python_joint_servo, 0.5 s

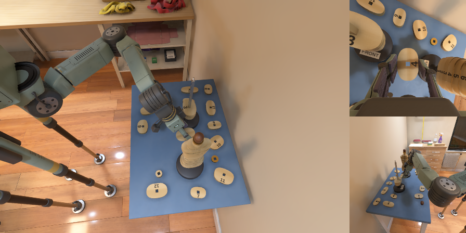R joints -23 96 82 119 105 83 87, 657 -310 876, 38 -24 -90, -12 -97 21, 52. Torso joints 604. Base. Camera 465 -552 1518, 26 44 -86, 87 -49 1
arm.servo_j([-0.404, 1.668, 1.428, 2.070, 1.831, 1.445, 1.527])
arm.gripper.move(0.052)
torso.move(0.604)
base.move(0.000, 0.000, 0.000)

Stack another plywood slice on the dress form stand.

arm.servo_j([-0.395, 1.656, 1.253, 1.967, 1.654, 1.544, 0.838])
arm.gripper.move(0.046)
